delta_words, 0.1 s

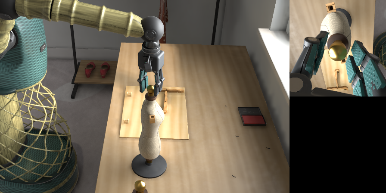R 32 816 1194, 2 100 -1, -90 2 44, 44. Base. Camera 1220, 1 58 81, 100 -1 0

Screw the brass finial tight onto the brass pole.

R left 1 away 1 ccw 28 B500500500
